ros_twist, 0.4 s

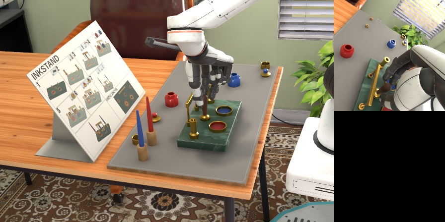R 450 69 854, 2 0 -100, -9 -100 0, 32, tips 21 39 176, 34 92 178, 9 93 178, -14 59 83, -31 57 75. Camera -6 1199 1513, 40 -77 -50, -91 -41 -8

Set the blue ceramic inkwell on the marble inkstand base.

twist: {linear: {x: 0.000, y: -0.078, z: 0.116}, angular: {x: 0.00, y: 0.00, z: 0.00}}
gripper: {position: 0.055}
thumb: {thumb_x: 0.002, thumb_y: -0.010, thumb_z: 0.000}
index: {index_x: 0.000, index_y: 0.013, index_z: 0.000}
middle: {middle_x: 0.000, middle_y: 0.014, middle_z: 0.000}
ring: {ring_x: 0.001, ring_y: -0.005, ring_z: 0.021}
little: {little_x: 0.003, little_y: -0.003, little_z: 0.013}
